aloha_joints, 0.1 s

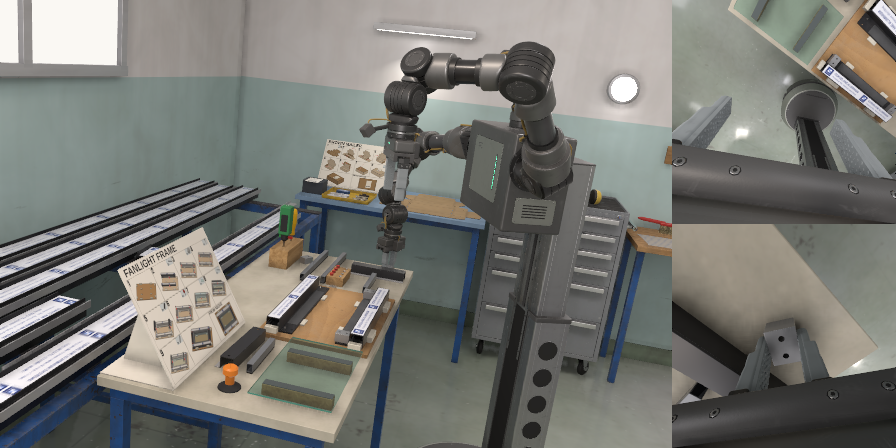R joints 67 76 -123 113 -38 -25 -8, 262 -484 840, 0 0 -100, -82 -58 0, 29. L joints 144 39 -134 102 -78 38 141, 487 368 1310, 0 0 -100, 0 -100 0, 110. Torso joints 876. Base. Camera 834 1790 1593, -15 -96 -25, -99 13 11
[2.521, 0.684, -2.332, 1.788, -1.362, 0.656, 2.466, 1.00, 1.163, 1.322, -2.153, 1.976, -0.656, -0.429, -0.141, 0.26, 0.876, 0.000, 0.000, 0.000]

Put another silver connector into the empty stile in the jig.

[2.522, 0.685, -2.332, 1.789, -1.362, 0.655, 2.466, 1.00, 1.192, 1.345, -2.140, 2.014, -0.704, -0.434, -0.122, 0.00, 0.876, 0.000, 0.000, 0.000]
